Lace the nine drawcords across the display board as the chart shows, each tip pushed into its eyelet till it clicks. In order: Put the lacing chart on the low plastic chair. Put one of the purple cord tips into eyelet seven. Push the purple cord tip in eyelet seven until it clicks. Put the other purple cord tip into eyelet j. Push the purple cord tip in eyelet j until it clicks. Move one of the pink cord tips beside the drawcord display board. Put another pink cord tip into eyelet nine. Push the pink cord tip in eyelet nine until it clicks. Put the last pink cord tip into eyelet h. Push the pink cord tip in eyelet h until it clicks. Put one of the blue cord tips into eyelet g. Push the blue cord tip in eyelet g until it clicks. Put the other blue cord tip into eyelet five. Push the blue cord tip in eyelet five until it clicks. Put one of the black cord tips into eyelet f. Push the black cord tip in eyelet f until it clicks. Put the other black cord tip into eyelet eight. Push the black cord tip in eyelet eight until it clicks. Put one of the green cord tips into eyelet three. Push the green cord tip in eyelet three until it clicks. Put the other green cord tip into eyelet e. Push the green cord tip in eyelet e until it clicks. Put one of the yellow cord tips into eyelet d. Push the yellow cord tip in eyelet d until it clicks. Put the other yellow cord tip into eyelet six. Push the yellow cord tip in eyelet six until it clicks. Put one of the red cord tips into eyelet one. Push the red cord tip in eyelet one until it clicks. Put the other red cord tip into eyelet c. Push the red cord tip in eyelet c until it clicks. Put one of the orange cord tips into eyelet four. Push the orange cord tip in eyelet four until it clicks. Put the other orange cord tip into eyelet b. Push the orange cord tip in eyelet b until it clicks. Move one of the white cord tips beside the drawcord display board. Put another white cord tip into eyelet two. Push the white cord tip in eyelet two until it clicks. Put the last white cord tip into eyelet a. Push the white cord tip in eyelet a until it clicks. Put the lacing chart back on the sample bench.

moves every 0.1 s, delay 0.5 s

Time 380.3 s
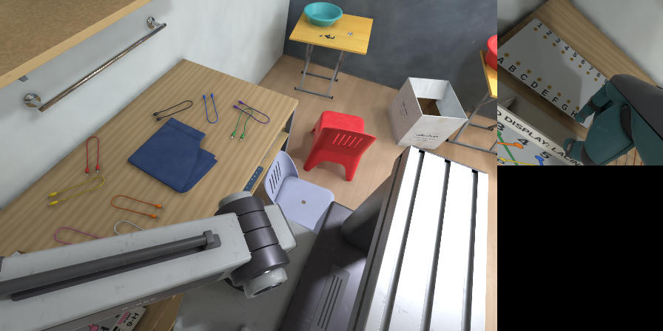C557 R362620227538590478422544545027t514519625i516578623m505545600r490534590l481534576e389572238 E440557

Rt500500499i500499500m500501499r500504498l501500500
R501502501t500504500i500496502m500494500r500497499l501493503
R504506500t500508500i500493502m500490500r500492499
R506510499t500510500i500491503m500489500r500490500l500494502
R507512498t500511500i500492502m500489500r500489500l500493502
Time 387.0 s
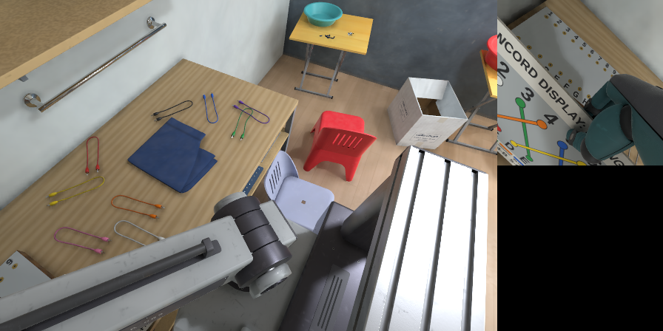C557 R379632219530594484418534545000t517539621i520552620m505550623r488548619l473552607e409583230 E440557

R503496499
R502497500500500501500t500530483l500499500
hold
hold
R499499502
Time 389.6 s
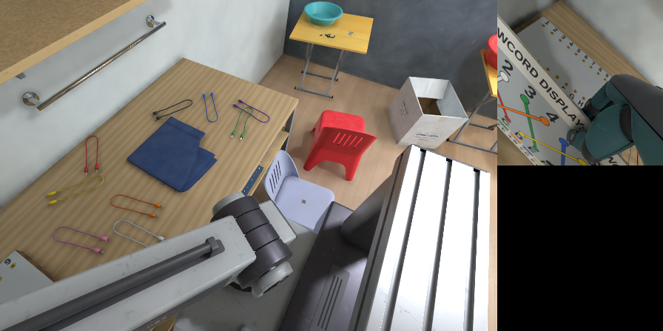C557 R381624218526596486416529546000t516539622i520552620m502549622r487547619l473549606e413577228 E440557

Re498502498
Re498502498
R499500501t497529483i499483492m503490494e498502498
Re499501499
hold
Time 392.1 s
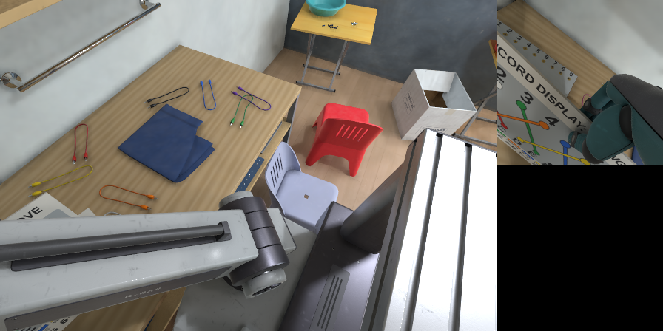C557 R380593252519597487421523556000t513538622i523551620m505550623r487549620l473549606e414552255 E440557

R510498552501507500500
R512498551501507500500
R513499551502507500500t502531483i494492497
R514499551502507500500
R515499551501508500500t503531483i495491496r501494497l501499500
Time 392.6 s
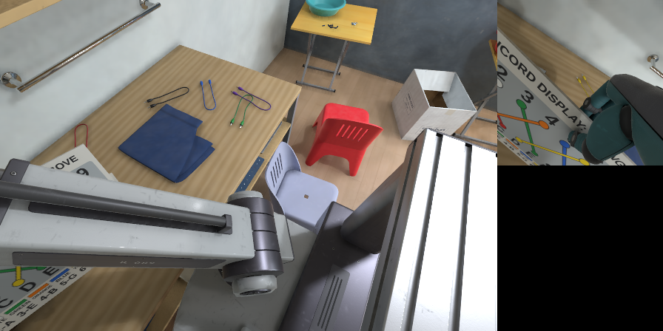C557 R383591280515598486426521564000t514539622i523552620m505550623r488549620l473549606e419552276 E440557

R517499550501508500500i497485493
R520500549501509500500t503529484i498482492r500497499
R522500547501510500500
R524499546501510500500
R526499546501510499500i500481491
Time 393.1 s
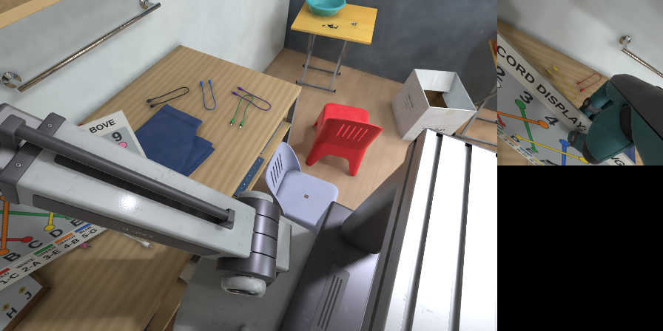C557 R390591307513598485435520573000t514539621i522553621m505550623r488548620l473549606e424552296 E440557

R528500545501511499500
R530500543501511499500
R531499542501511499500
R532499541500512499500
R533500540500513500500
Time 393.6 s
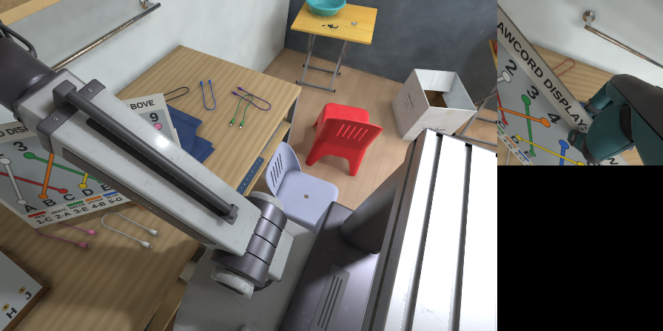C557 R402591333509598483448519583000t514539621i519553620m505550623r487547620l473548606e433552314 E440557

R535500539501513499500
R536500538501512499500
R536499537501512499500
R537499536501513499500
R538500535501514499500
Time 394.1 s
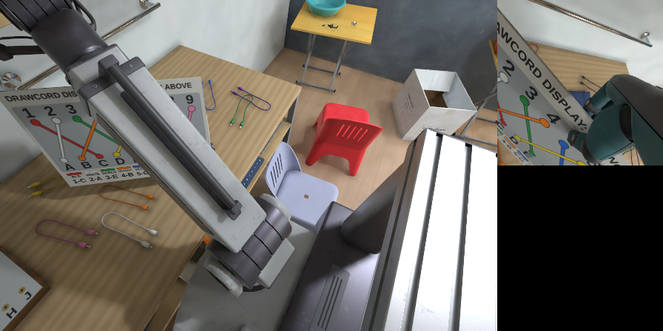C557 R419591355506598481467520592000t514539621i520552620m505550623r487547620l473548606e444552329 E440557

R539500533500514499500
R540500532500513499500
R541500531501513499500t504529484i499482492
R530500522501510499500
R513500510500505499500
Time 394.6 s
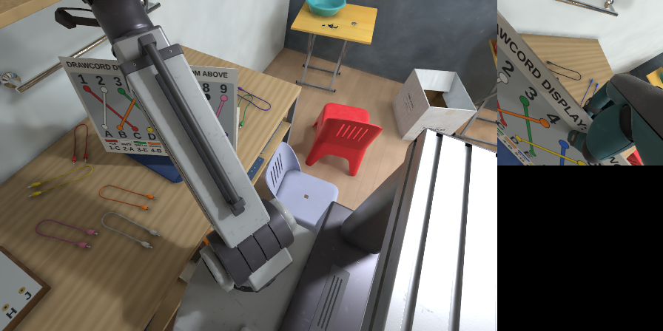C557 R439591375501598480490520598000t514539621i520552620m505550623r487547620l473548606e457552344 E440557

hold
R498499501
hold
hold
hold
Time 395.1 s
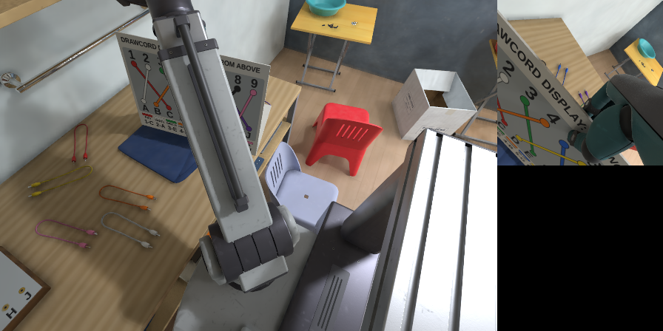C557 R458591389497598480511520597000t515539622i521552620m505550622r487547620l473548606e468552353 E440557

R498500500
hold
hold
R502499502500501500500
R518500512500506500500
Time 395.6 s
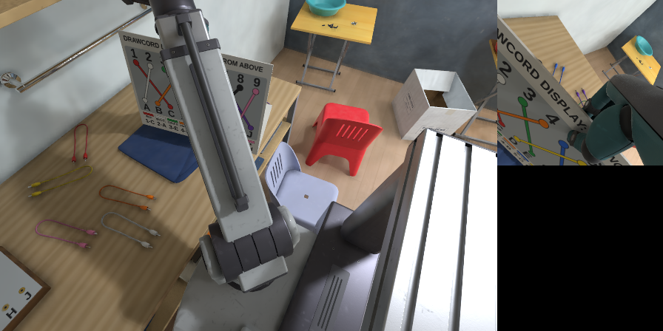C557 R458591389498598480512520597000t515539622i521552620m505550622r487547620l473548606e467552354 E440557

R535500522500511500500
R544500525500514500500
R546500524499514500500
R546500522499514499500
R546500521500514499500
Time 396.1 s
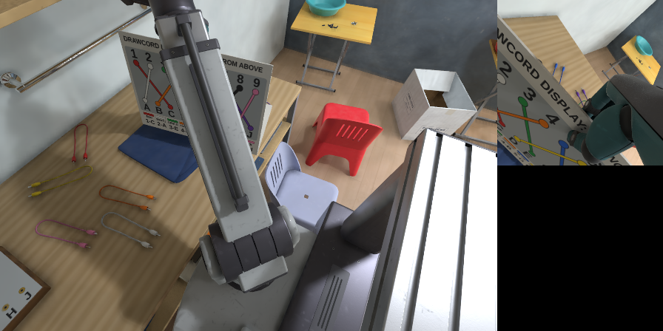C557 R460591390497598481513520597000t515539622i521552620m505550623r487547620l473548606e469552355 E440557

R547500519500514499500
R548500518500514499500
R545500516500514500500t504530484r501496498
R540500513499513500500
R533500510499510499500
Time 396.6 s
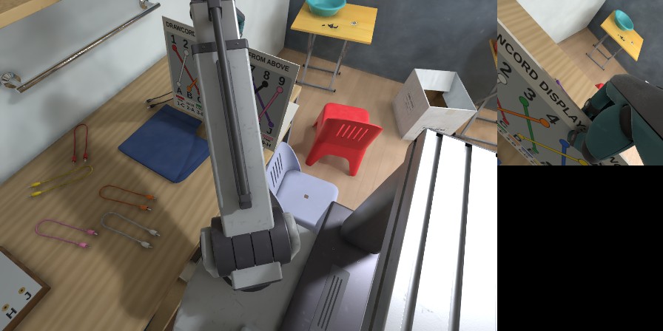C557 R484592403491598480537521590000t515539622i521552620m505550622r487547620l473548606e486551367 E440557

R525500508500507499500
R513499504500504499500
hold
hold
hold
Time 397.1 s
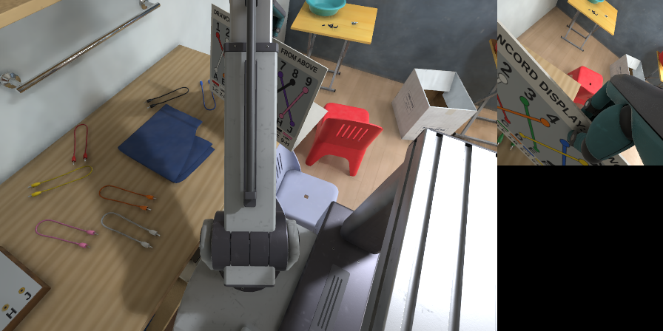C557 R508592411486597482558523578000t515539622i521552620m505550622r487547619l473548606e502551376 E440557

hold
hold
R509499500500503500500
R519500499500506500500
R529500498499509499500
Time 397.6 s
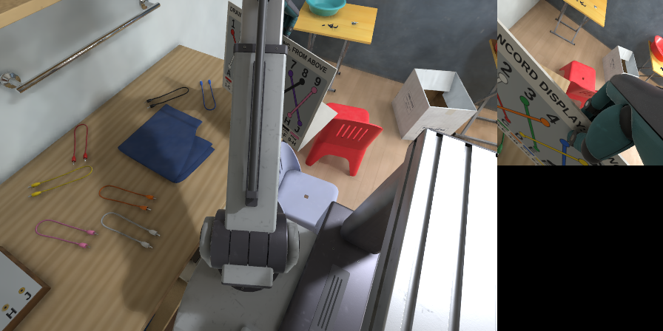C557 R513592413485597482562523575000t515538622i521551620m505549622r487547619l473548606e504551377 E440557

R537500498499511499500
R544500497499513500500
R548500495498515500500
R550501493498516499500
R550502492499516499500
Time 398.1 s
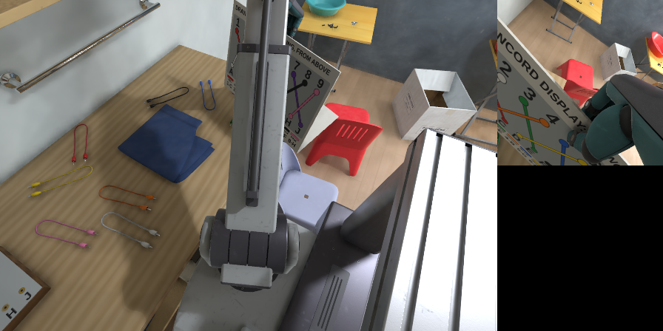C557 R519593412484597483567523571000t515538622i521551620m505549622r487547619l473548606e510551378 E440557

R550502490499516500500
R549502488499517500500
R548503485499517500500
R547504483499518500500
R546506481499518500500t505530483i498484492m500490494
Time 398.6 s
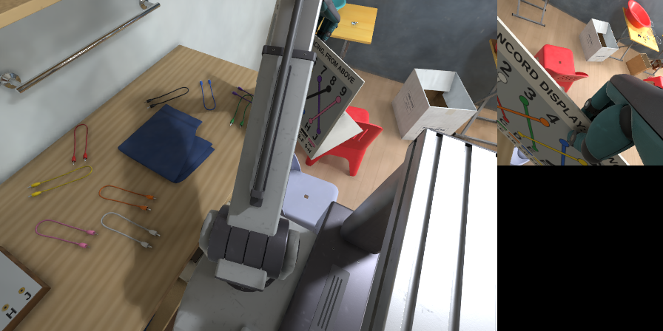C557 R545593410480597486583525550000t515538622i521551620m505549622r487547619l473548606e530551379 E440557

R544510479499519500500
R540518480500519501500m500491495
R536526482500518501500i497484493m502495498
R529535486500516501500m502497499
R520542489500514502500
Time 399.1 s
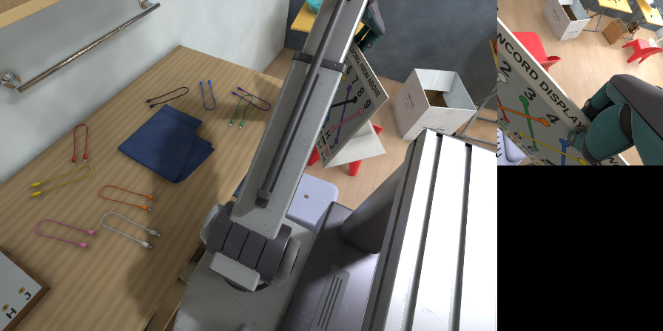C557 R572596402474596492594527520000t515538622i521551620m505549622r487547619l473548606e552552377 E440557

R512547492500512502500t503530483m501492496
R507549495501510501500
R504549497501508501500
R503549497501506502500m502494497
R503549497501505502500
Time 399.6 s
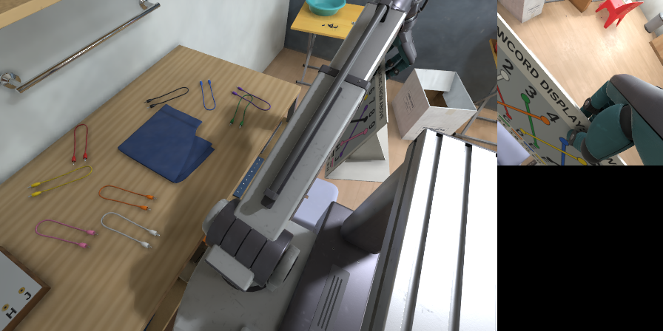C557 R592611394469595502594531489000t516539622i522552620m504550623r487547619l473548606e568566373 E440557

R503549497501504502500
R503549497501503502500
R502549498501502501500i497483492m501492496
R502549498501501501500
R502547498501501502500
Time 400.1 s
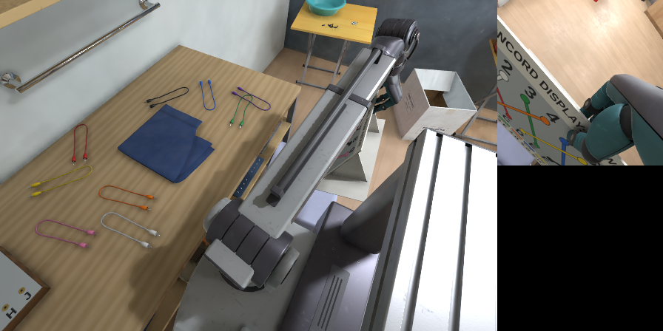C557 R596642391466593509590536473000t516539622i522552620m503549623r487547619l473548606e572590371 E440557

R502541498t503530484m502494497
R501533499501500501500
R500524499
R500515499501500500500
R500507499t502530484m502493496
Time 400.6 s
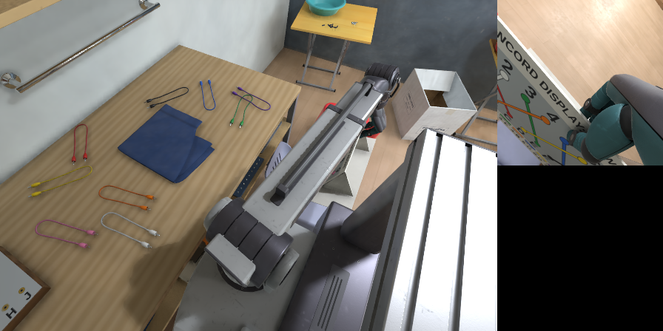C557 R598667390463592512587539471000t516539622i522552620m502549623r487546619l473548606e575613370 E440557

hold
hold
Rm501491495
hold
hold
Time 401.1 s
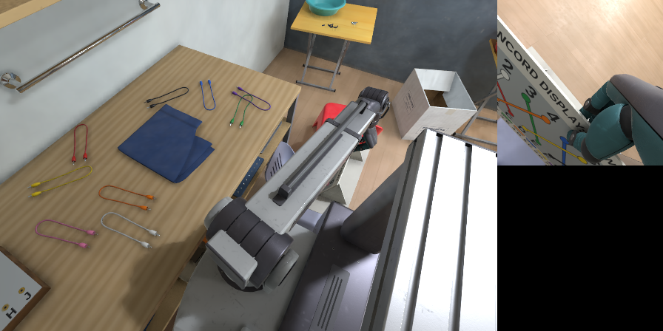C557 R599683390461591513587541471000t516539622i522552620m503549623r487546619l473548606e576624369 E440557

hold
R499497499t502530483i497482491m502492496
hold
hold
Rm501491495
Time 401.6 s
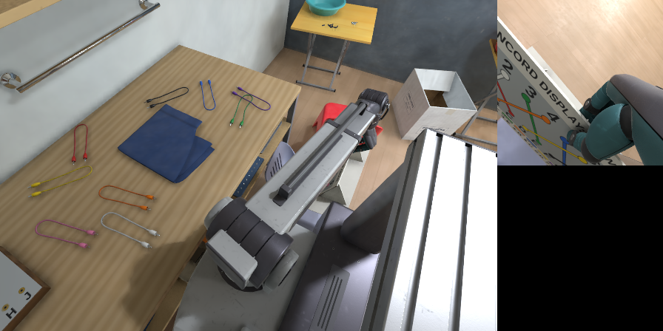C557 R599683390461591513587541471000t516539622i522552620m503549622r487546619l473548606e576624369 E440557

hold
R498503500m500490494
R496511500500499501500m498488493
R494520500
R492526500500498500500m501492495
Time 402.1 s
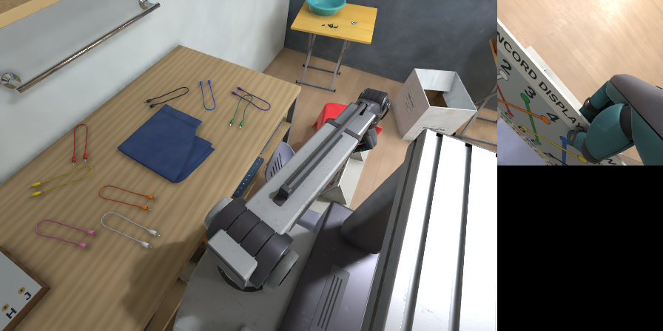C557 R599682389461591513587541471000t516539622i522551620m505550623r487547619l473548606e576623368 E440557

R490529500
R491530500500498500500
R492531499500498500500m499490494
R493531499500498500500
R493531500
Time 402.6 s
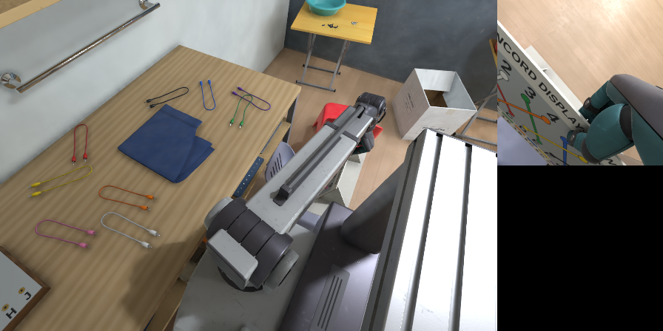C557 R597690390460591513587542473000t516538622i522551620m504549622r487546619l473548606e574630368 E440557

R494531500500499499500m497488493
R496531500500499499500
R497531500500499500500
R497531500m499490495
R498529499
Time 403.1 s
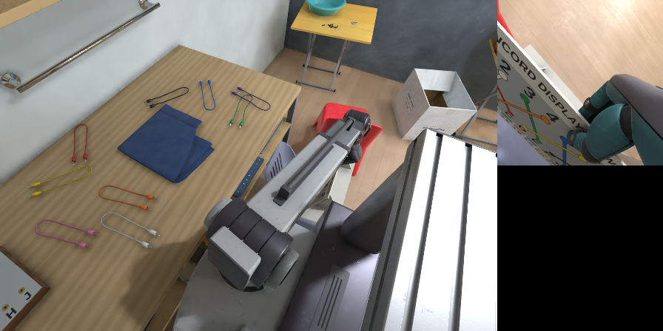C557 R593708389460591511588542476000t516538622i522551620m508549622r487546619l473548606e571646368 E440557

R499523499
R500515500m498488493
R499508500
R499502500
Rt503531483m500492496
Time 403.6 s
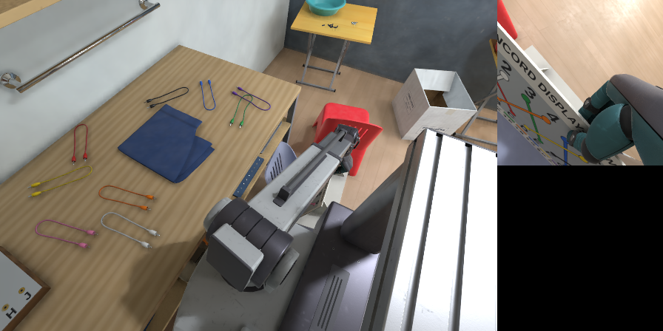C557 R591726389460591510588542477000t516538622i522551620m507549622r487546619l473548606e570661369 E440557

Ri497482491m501494497
hold
R500499500
R500502500
R499504500m500492496r502496498
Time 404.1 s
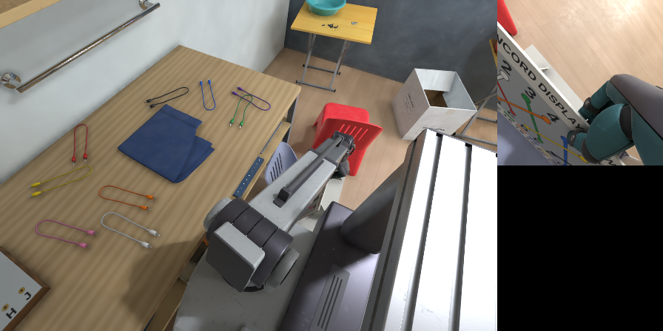C557 R591733389460591510588541477000t515538622i522551620m504549622r487546619l473548606e571665369 E440557

R499504500
R499504500
R500504500i498481491m502495498r500498499
R500504500
R499504499
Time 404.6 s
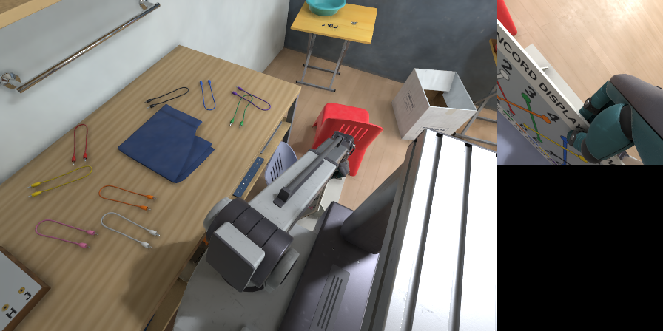C557 R591734389460591510588541477000t515538622i521551620m504549622r487546619l473548606e571666369 E440557

R499504499m501492496
R500504500
R500504500
R499504500
R499504500
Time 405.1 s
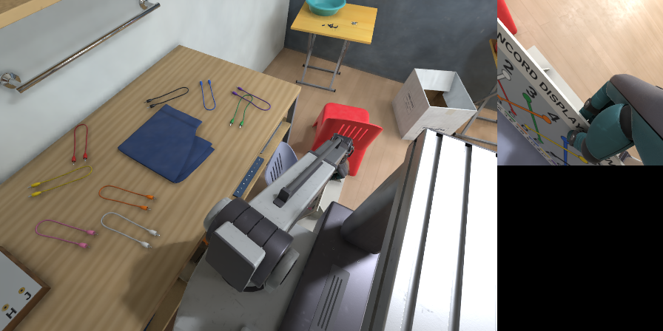C557 R591737389460591510588541477000t515539622i521551620m504550623r488547619l473548606e571669369 E440557

R499504500
R500504500
R500504500
R499504500
R499504500
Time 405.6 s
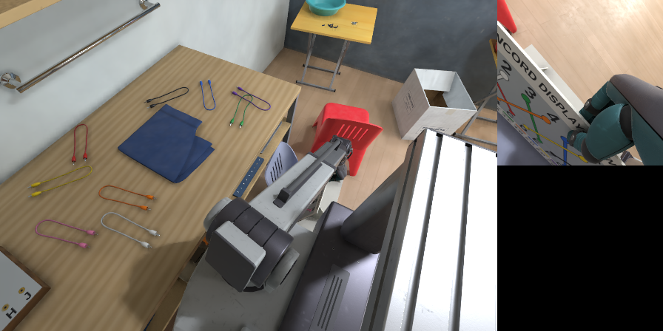C557 R591740389460591510588541477000t515538622i521551620m504550623r488547619l473548606e571672369 E440557

R499498500
hold
hold
hold
hold
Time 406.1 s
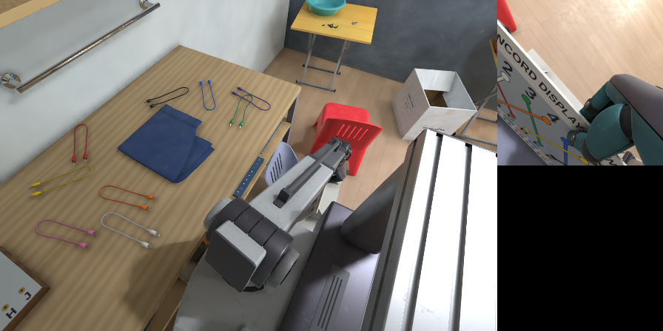C557 R591743389460591510588541477000t515538622i521551620m504549623r488546619l473548606e571674370 E440557

hold
R501498503
R504497505
R507498507
R509500508501500501500
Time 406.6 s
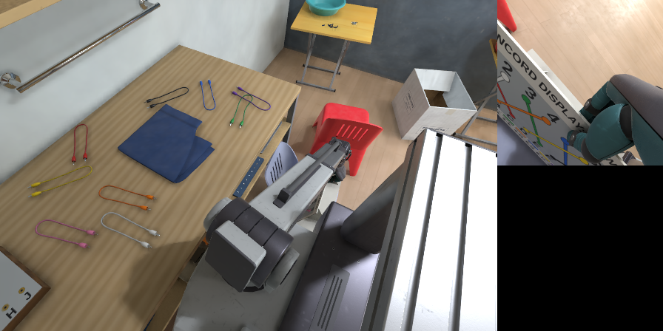C557 R591742389460591510588541477000t515538622i521551620m504549623r488546619l473548606e571673370 E440557

R511503505
R513504500501500501500
R514505496501500502500
R513506494501500502500
R512506494501500502500
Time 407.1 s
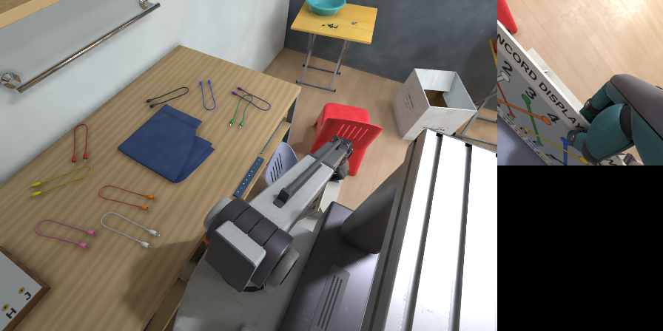C557 R594742392459591510588542477000t515538622i521551620m504549623r488546619l473548606e574674372 E440557

R511505495501500501500
R510505495501500501500
R508504495501500501500
R506503497
R505503497500500500500
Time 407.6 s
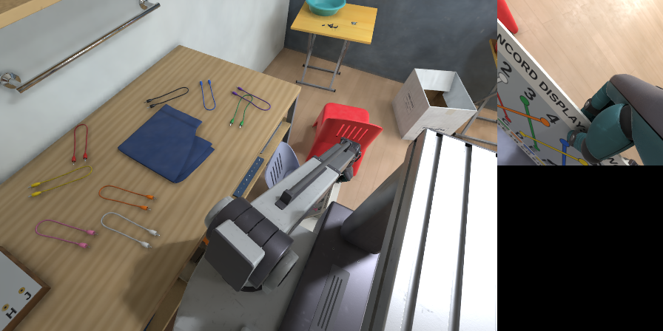C557 R601745391455589512586546478000t515538622i521551620m504549623r488547619l473548606e583677371 E440557

R503502498
hold
hold
Rt501517493i499490496m500496498r500499500
Rt500499500i500499500m500499500r500499500
